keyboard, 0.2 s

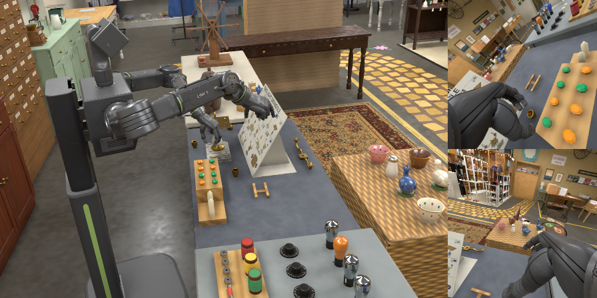R 81 563 1313, 5 87 48, 99 0 -11, 53, tips 12 -5 104, 12 84 105, 5 37 62, -8 34 55, -18 33 50. L -107 782 1583, -2 100 -1, -92 -1 40, 33, tips 13 -17 104, 20 -62 105, 5 -62 105, -8 -34 55, -18 -32 50. Base. Camera 961, -3 46 89, 100 7 0

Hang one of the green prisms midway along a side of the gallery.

L> f20 s2
